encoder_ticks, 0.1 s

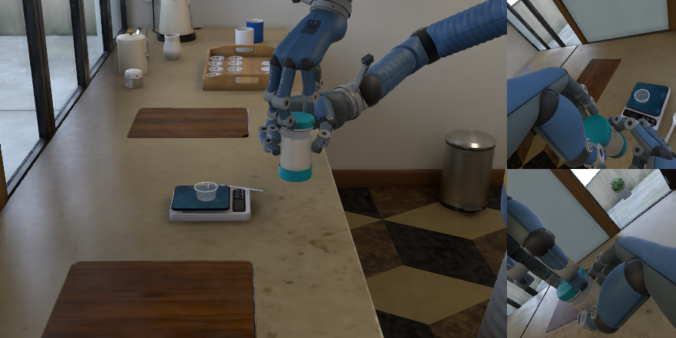R joints 45 53 111 117 -3 22 -34, 677 -49 162, 20 95 -26, 98 -21 -1, 63, tips 26 28 198, 42 116 200, 11 117 200, -19 69 90. L joints 130 -12 46 82 -68 -78 126, 681 -34 235, -1 2 -100, -59 -80 -1, 68, tips 26 -20 198, 42 -113 200, 11 -114 199, -19 -69 90. Torso joints 339. Camera 804 1406 717, -2 -92 -39, -100 2 0
2560,2646,3315,3375,2016,2294,1661,63,26,28,198,42,116,200,11,117,200,-19,69,90,3529,1909,2573,2980,1279,1165,3485,68,26,-20,198,42,-113,200,11,-114,199,-19,-69,90,339

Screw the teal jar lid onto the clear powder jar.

2592,2654,3288,3355,2038,2244,1646,48,29,64,191,41,98,196,11,99,194,-19,69,90,3556,1966,2584,3087,1166,1285,3381,53,29,-57,192,40,-95,196,11,-97,194,-19,-69,89,340
